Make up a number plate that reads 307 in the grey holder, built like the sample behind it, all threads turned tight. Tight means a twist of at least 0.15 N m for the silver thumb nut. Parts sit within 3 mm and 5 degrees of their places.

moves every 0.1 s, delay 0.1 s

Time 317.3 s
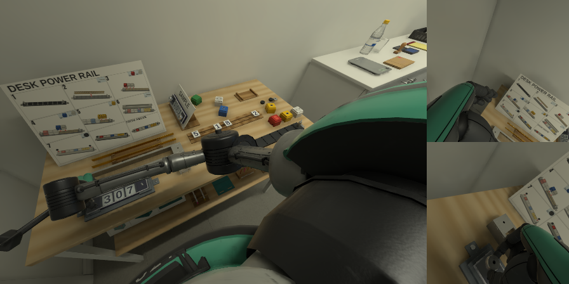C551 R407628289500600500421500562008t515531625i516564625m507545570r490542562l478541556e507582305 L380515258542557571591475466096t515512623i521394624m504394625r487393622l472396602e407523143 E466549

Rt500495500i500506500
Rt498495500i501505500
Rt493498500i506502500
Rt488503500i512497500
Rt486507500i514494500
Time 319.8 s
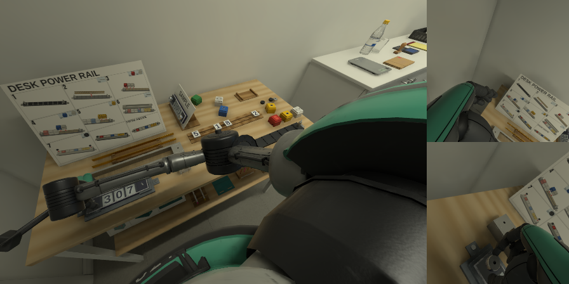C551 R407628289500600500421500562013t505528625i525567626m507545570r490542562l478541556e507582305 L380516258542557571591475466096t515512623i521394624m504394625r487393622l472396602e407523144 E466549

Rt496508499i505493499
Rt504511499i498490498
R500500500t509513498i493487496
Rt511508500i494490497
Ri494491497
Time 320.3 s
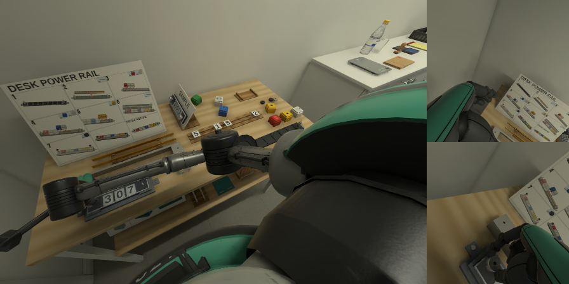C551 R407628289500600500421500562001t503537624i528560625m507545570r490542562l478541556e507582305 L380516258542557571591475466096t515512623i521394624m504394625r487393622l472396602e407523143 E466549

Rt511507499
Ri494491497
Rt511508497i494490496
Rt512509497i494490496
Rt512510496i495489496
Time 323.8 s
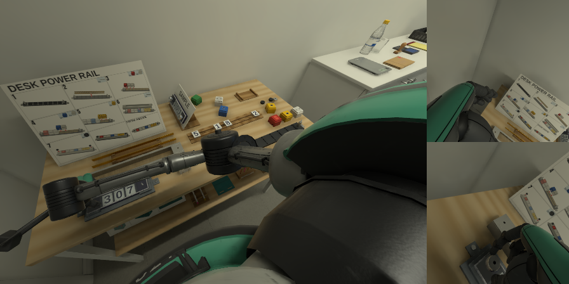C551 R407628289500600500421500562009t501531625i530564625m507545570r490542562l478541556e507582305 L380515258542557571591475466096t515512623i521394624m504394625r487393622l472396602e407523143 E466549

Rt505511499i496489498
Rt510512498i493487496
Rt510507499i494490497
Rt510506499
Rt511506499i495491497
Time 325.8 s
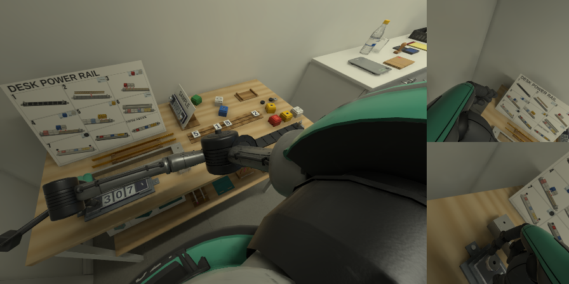C551 R407628289500600500421500562009t500531625i530564625m507545570r490542562l478541556e507582305 L380515258542557571591475466096t515512623i521394624m504394625r487393622l472396602e407523143 E466549

Rt509513499i494488497
Rt510512498i493487496
Rt510507499i494491497
Rt510507499
Rt511507498i494491496
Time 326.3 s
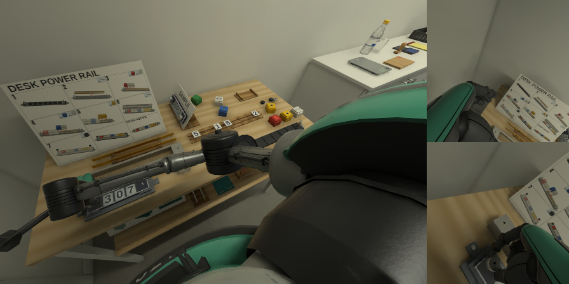C551 R407628289500600500421500562001t503536625i527560625m507545570r490542562l478541556e507582305 L380516258542557571591475466096t515512623i521394624m504394625r487393622l472396602e407523144 E466549

Rt511508497i494491496
Rt512509497i494490496
Rt511510497i494490496
Rt511511496i495489496
hold
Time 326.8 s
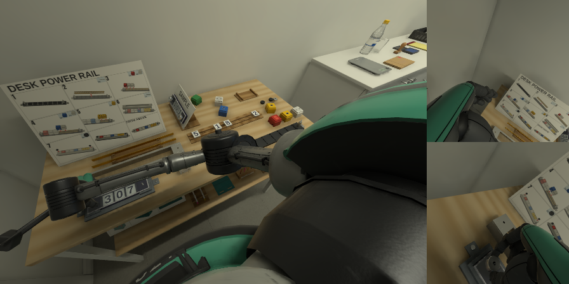C551 R407628289500600500421500562008t512531625i518563625m507545570r490542562l478541556e507582305 L380515258542557571591475466096t515512623i521394624m504394625r487393622l472396602e407523143 E466549

hold
Rt501498500i498503500
Rt500495500i499506500
Rt499496500i501505500
Rt494498500i506502500
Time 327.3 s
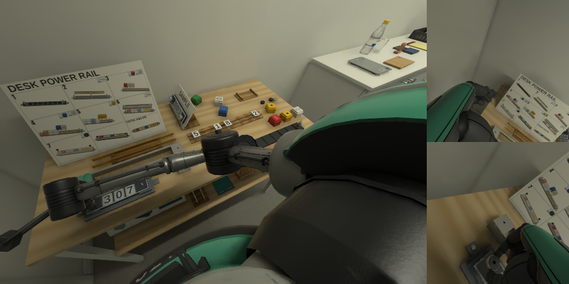C551 R407628289500600500421500562015t515527624i515568625m507545570r490542562l478541556e507582305 L380515258542557571591475466096t515512623i521394624m504394625r487393622l472396602e407523143 E466549

Rt488503500i511497500
Rt486506500i513494500
Rt490508500i509493500
Rt499509499i502492499
Rt507512499i496489498
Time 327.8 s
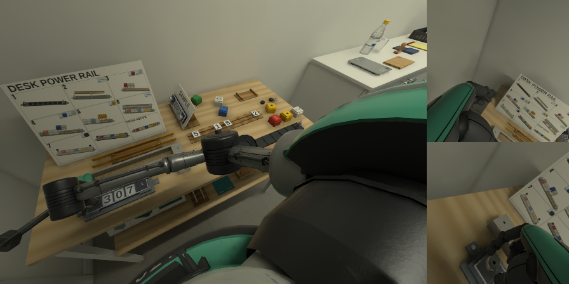C551 R407628289500600500421500562004t500534625i530562625m507545570r490542562l478541556e507582305 L380516258542557571591475466096t515512623i521394624m504394625r487393622l472396602e407523143 E466549

Rt510512498i493487496
Rt510507499i494490497
Rt510507499i495491497
Rt511507499i495491497
Rt511508498i495491496
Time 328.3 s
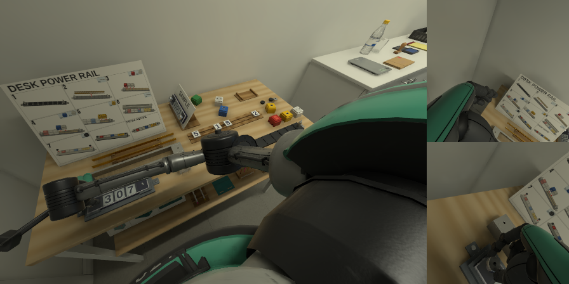C551 R407628289500600500421500562002t504536625i527561626m507545570r490542562l478541556e507582305 L380516258542557571591475466096t515512623i521394624m504394625r487393622l472396602e407523143 E466549

Rt512509497i494490496
Rt512510497i494490496
Rt511510496i494489496
Rt510512496
Rt508513496
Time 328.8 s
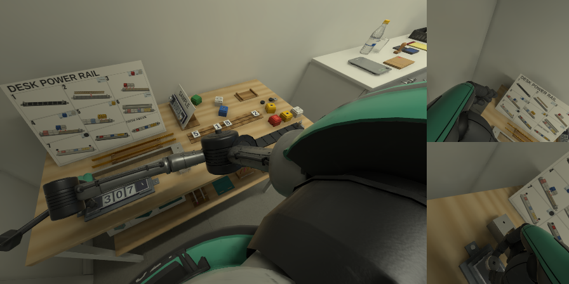C551 R407628289500600500421500562008t513531625i517564625m507545570r490542562l478541556e507582305 L380515258542557571591475466096t515512623i521394624m504394625r487393622l472396602e407523143 E466549

Rt502499500i498502500
Rt501496500i499505500
Rt501495500i500505500
Rt496497500i504503500
Rt490501500i510499500
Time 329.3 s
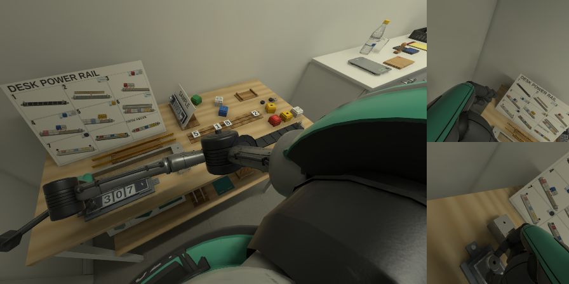C551 R407628289500600500421500562015t514527625i516569625m507545570r490542562l478541556e507582305 L380516258542557571591475466096t515512623i521394624m504394625r487393622l472396602e407523144 E466549

Rt486505500i513495500
Rt488507500i512493500
Rt495508499i504492499
Rt504511499i498490498
Rt509513499i493487497
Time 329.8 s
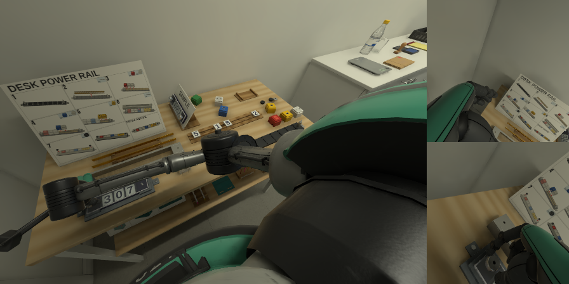C551 R407628289500600500421500562004t500534625i530561625m507545570r490542562l478541556e507582305 L380515258542557571591475466096t515512623i521394624m504394625r487393622l472396602e407523143 E466549

Rt511508499i494490497
hold
Rt511507499i495491497
Rt510508498i494491496
Rt511508497i494491496
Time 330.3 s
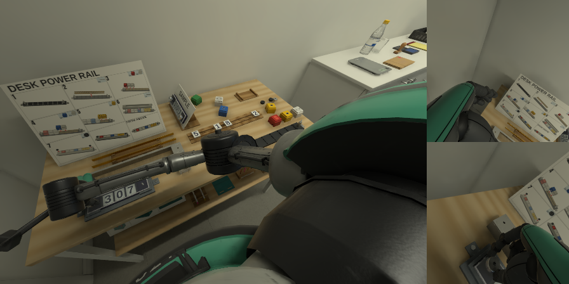C551 R407628289500600500421500562003t505535625i526561626m507545570r490542562l478541556e507582305 L380516258542557571591475466096t515512623i521394624m504394625r487393622l472396602e407523143 E466549

Rt512509497i494490496
Rt512511496i495489496
Ri495489496
Rt509513496
Rt503500500i497501500
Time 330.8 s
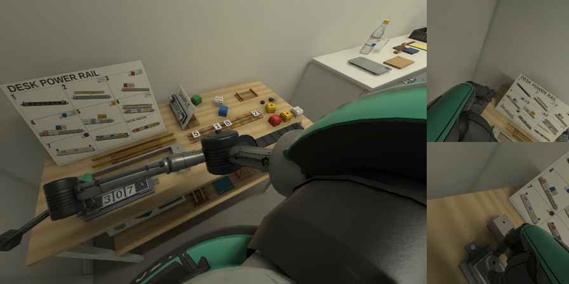C551 R407628289500600500421500562008t514531625i516564625m507545570r490542562l478541556e507582305 L380515258542557571591475466096t515512623i521394624m504394625r487393622l472396602e407523143 E466549

Rt501497500i498503500
Rt500495500i499505500
Rt498496500i502504500
Rt493499500i508501500
Rt487504500i512497500
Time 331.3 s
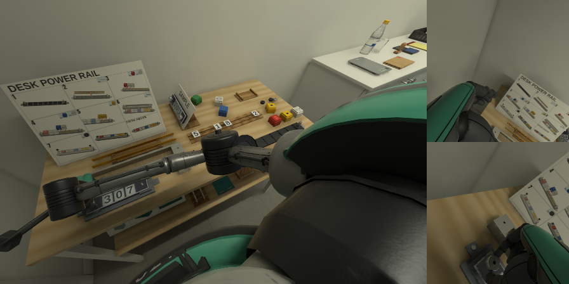C551 R407628289500600500421500562016t512526625i518569625m507545570r490542562l478541556e507582305 L380516258542557571591475466096t515512623i521394624m504394625r487393622l472396602e407523143 E466549

Rt486507500i513493500
Rt492508499i508493499
Rt501510499i500491499
Rt508512498i494488497
Rt510512498i493487496
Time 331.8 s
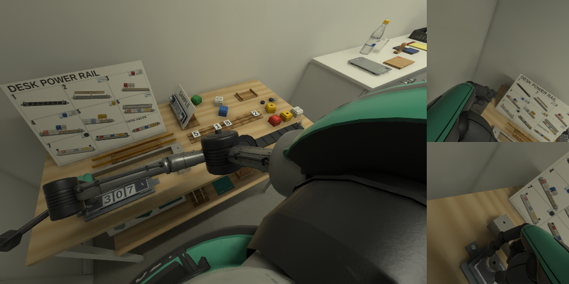C551 R407628289500600500421500562000t502537624i529560625m507545570r490542562l478541556e507582305 L380516258542557571591475466096t515512623i521394624m504394625r487393622l472396602e407523143 E466549

Rt510507499i495491497
Rt510506499i495491497
Rt511507499i495491497
Rt511508498i494491496
Rt512509497i494490496
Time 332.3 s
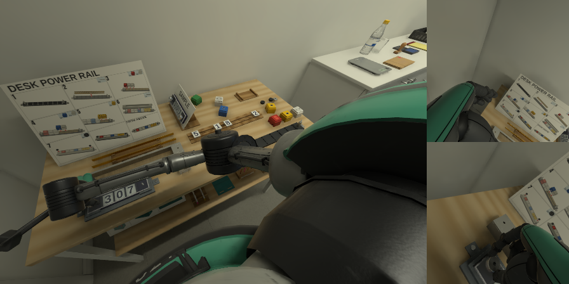C551 R407628289500600500421500562004t505534625i525562626m507545570r490542562l478541556e507582305 L380516258542557571591475466096t515512623i521394624m504394625r487393622l472396602e407523143 E466549

Ri494490496
Rt511511496i495489496
Rt510512496i496488496
hold
Rt502498500i498502500
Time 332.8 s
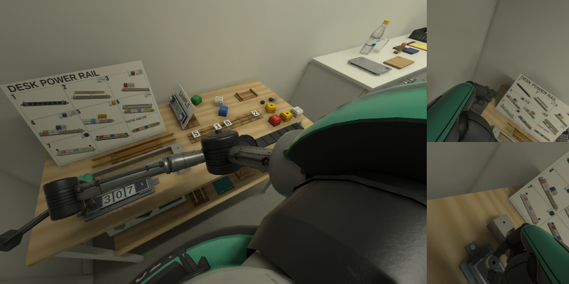C551 R407628289500600500421500562008t515531625i516564625m507545570r490542562l478541556e507582305 L380515258542557571591475466096t515512623i521394624m504394625r487393622l472396602e407523143 E466549

Rt500495500i500505500
Rt499496500i501505500
R500500500t494498500i505503500
Rt489502500i511499500
Rt486506500i513495500
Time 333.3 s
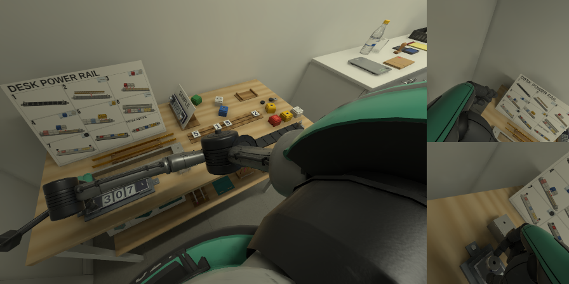C551 R407628289500600500421500562015t509527625i521568625m507545570r490542562l478541556e507582305 L380516258542557571591475466096t515512623i521394624m504394625r487393622l472396602e407523144 E466549

Rt489508500i510493500
Rt497509499i503492499
Rt506511499i497489498
Rt510512498i493487496
Rt511507499i494490497
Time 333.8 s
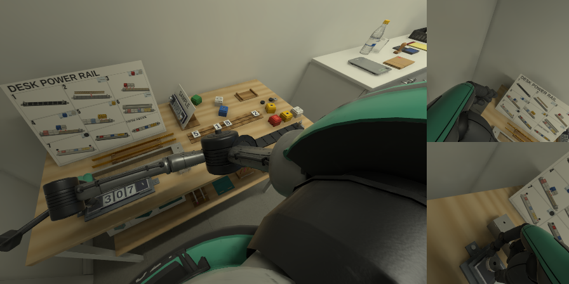C551 R407628289500600500421500562000t502537624i529560625m507545570r490542562l478541556e507582305 L380516258542557571591475466096t515512623i521394624m504394625r487393622l472396602e407523143 E466549

hold
Rt511507499i495491497
Rt511508498i495491496
Rt511508497i494490496
Rt511509497i494490496
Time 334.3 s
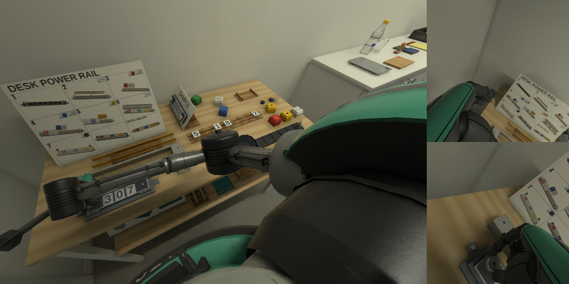C551 R407628289500600500421500562004t506534625i525562625m507545570r490542562l478541556e507582305 L380516258542557571591475466096t515512623i521394624m504394625r487393622l472396602e407523143 E466549

Rt511510496i494489496
Rt511512496
Ri498488496
Rt503499500i498501500
Rt501496500i498504500
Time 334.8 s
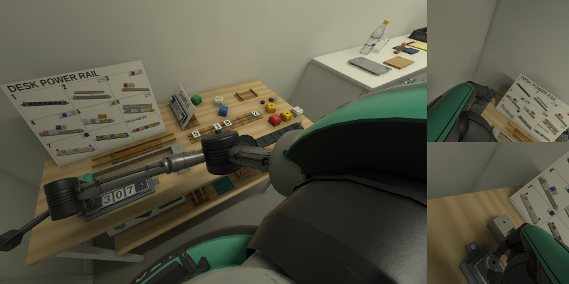C551 R407628289500600500421500562009t515531625i516564625m507545570r490542562l478541556e507582305 L380515258542557571591475466096t515512623i521394624m504394625r487393622l472396602e407523143 E466549

Rt501495500i500505500
Rt497497500i503504500
Rt491500500i509501500
Rt487504500i513496500
Rt487507500i512493500
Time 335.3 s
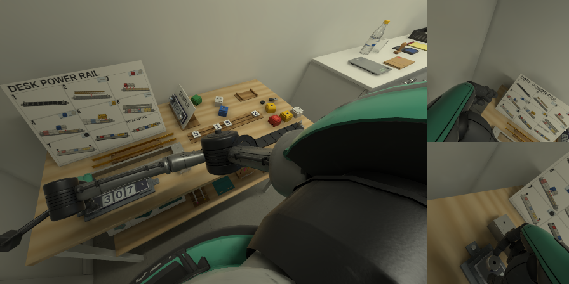C551 R407628289500600500421500562014t507528625i524568625m507545570r490542562l478541556e507582305 L380516258542557571591475466096t515512623i521394624m504394625r487393622l472396602e407523144 E466549

Rt494508500i506492500
Rt502510499i499490498
Rt509513498i494488497
Rt509512498i493487496
Rt510507499i494491497
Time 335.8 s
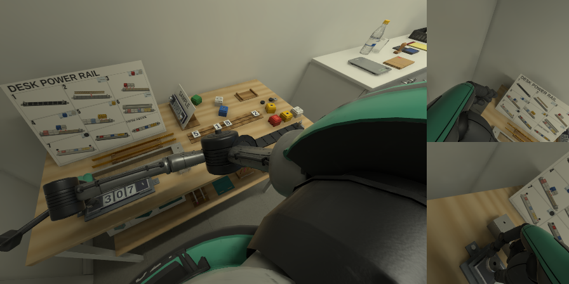C551 R407628289500600500421500562000t503537624i528560625m507545570r490542562l478541556e507582305 L380516258542557571591475466096t515512623i521394624m504394625r487393622l472396602e407523144 E466549

hold
Rt511507498i494491496
Rt511508497i494491496
Rt512509497i494490496
Ri495489496
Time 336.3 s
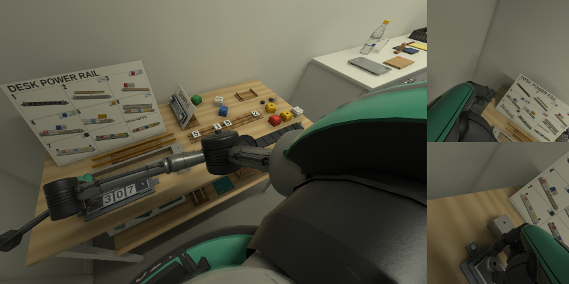C551 R407628289500600500421500562006t508533624i522563625m507545570r490542562l478541556e507582305 L380516258542557571591475466096t515512623i521394624m504394625r487393622l472396602e407523143 E466549

Rt511511496i496489496
Rt509513496i496489496
hold
Rt501498500i498503500
Rt500495499i500506500
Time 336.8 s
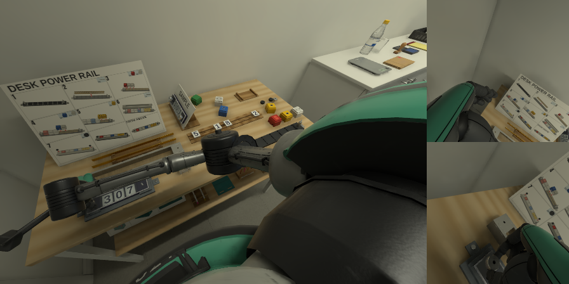C551 R407628289500600500421500562009t515531625i515564625m507545570r490542562l478541556e507582305 L380515258542557571591475466096t515512623i521394624m504394625r487393622l472396602e407523143 E466549

Rt498495500i501505500
Rt494498500i507502500
Rt488502500i512497500
Rt486507500i513494500
Rt490508500i508493500
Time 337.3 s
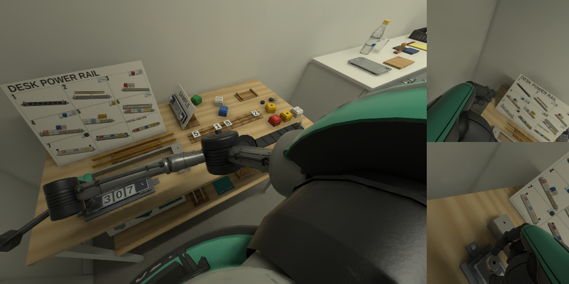C551 R407628289500600500421500562012t504529625i527566625m507545570r490542562l478541556e507582305 L380516258542557571591475466096t515512623i521394624m504394625r487393622l472396602e407523143 E466549

Rt499509500i502492499
Rt507512499i496489498
Rt510513498i493486496
Rt510507499i494490497
Rt510506499i495491497
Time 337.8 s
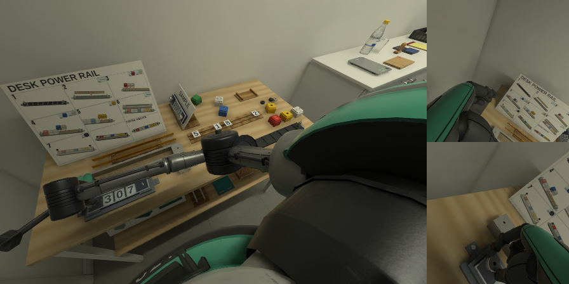C551 R407628289500600500421500562001t503537624i528560625m507545570r490542562l478541556e507582305 L380516258542557571591475466096t515512623i521394624m504394625r487393622l472396602e407523143 E466549

Rt511507499i495491497
Rt511508498i494491496
Rt512509497
Ri494490496
Rt511511496i495489496
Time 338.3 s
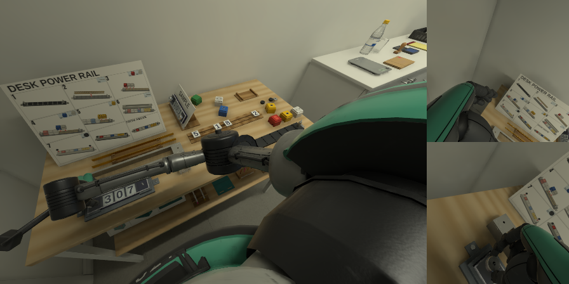C551 R407628289500600500421500562006t509533625i522563625m507545570r490542562l478541556e507582305 L380515258542557571591475466096t515512623i521394624m504394625r487393622l472396602e407523143 E466549

Rt510512496i496488496
hold
Rt502499500i498502500
Rt501496500i499505500
Rt500495500
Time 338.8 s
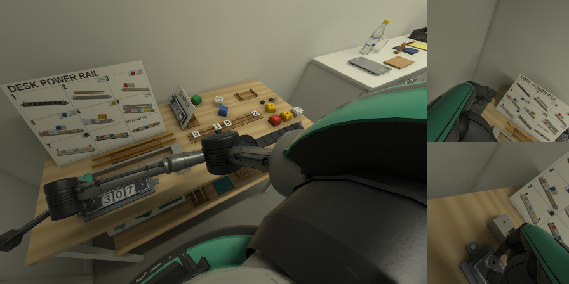C551 R407628289500600500421500562011t514529625i515566625m507545570r490542562l478541556e507582305 L380515258542557571591475466096t515512623i521394624m504394625r487393622l472396602e407523143 E466549

Rt497497500i504503500
Rt490501500i509499500
Rt486505500i513495500
Rt488507500i512493500
Rt495508499i505493499
